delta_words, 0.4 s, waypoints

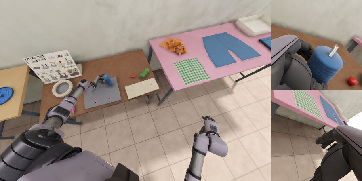R 490 712 31, 24 97 5, 43 -15 89, 96, tips 15 -12 123, 26 105 124, 5 106 125, -16 106 122, -40 102 103. L -292 806 475, 84 48 25, 29 -1 -96, 49, tips 14 -15 124, 23 -78 125, 5 -80 125, -12 -43 56, -28 -40 51. Base. Head 28 67. Camera 1629, 0 92 40, 100 0 0

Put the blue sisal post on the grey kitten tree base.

R right 0t500500500i500500500m500500500r500500500l500500500 L right 1 down 3 away 1 tipleft 1 close 15t504460487i499519497m500522493r500500500l500500500 B500500500
